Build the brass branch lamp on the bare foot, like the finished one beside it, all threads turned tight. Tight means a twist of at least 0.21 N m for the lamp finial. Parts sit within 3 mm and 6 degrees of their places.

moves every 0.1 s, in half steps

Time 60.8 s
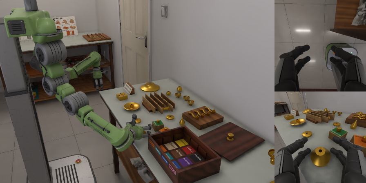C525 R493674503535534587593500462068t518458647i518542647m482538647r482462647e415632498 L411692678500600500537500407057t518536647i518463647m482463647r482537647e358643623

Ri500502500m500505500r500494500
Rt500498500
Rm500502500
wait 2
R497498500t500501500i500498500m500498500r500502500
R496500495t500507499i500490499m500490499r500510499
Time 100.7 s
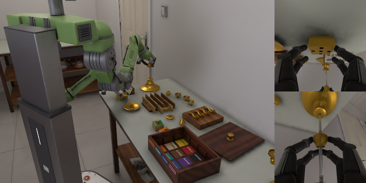C525 R515636650543574551423500564033t519477646i518526646m482506641r482495641e468628555 L465673608559574532452500588070t518543647i518456646m482457647r482542646e365656555

R500588497
R500580497
R499568498
R499546498
R499524498
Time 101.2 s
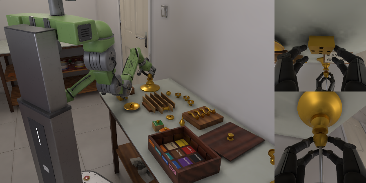C525 R515654650543574552423500564033t519477646i518526646m482506641r482495641e466637549 L465673608559574532452500588070t518543647i518456646m482457647r482542646e365656555

R500508497
hold
hold
Rt500511497i500483495m500495498r500505498 Lt500494500i500506500m500505500r500494500
Rt501500500i500499500m500499500r500501500 Lt500489500i500511500m500511500r500489500
Rt500499500i500501500m500501500r500499500 Lt500488500i500512500m500512500r500488500
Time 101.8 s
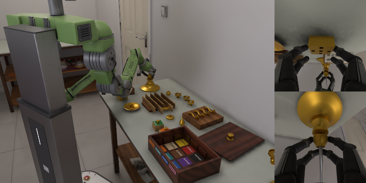C525 R515655649543574552423500564035t519476647i518527647m482506641r482494641e466637549 L465673608559574532452500588060t518538647i518461646m482462647r482538646e365656555

Rt500499500i500501500m500501500r500499500 Lt500499500i500512500m500512500r500488500
Rt500498500i500501500m500502500r500498500 Lt500499500i500501500m500504500r500496500
Rt500498500i500502500m500502500r500497500 Lt500489498i500514497m500512497r500489497
Rt500492500i500508500m500516503r500484503 Lt500477494i500527492m500523492r500477492
Rt500492500i500510500m500521504r500478504 Lt500471491i500537487m500531487r500470488
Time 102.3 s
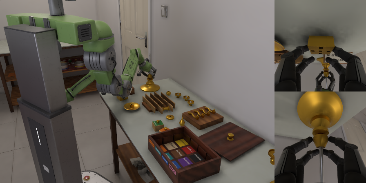C525 R516655649543574551423500564044t519471647i518531647m482512642r482488642e466637549 L465673608559574532452500588052t518535647i518466646m482481644r482519643e365656555

R499498498t500495500i500506500m500520504r500480504 Li500537487m500521491r500479491
Ri500501500m500513502r500487502 Lt500470491i500541485m500513495r500487495
Ri500497500 Lm500509497r500490497
Lr500490496
R492484489
